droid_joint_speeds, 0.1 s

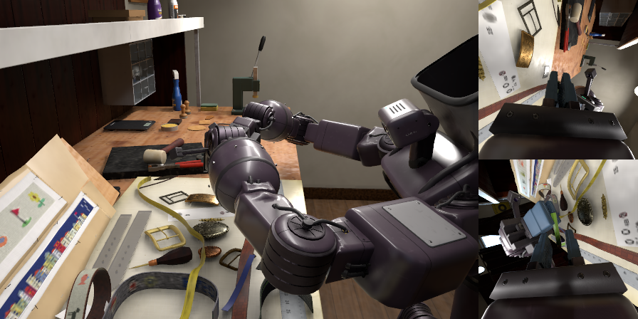R joints 103 71 -42 118 -92 44 89, 710 -51 186, 39 82 -40, 0 -44 -90, 26. L joints 121 62 -62 105 -89 40 87, 757 -29 189, 36 -81 -46, 0 -50 87, 7. Torso joints 82. Camera 598 988 532, 8 -94 -32, -100 -8 -1

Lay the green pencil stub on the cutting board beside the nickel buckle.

[0.00, -0.01, 0.00, -0.02, 0.00, 0.00, -0.01, 1.00, 0.00, 0.00, 0.00, 0.00, 0.00, 0.00, 0.00, 1.00, 0.000]
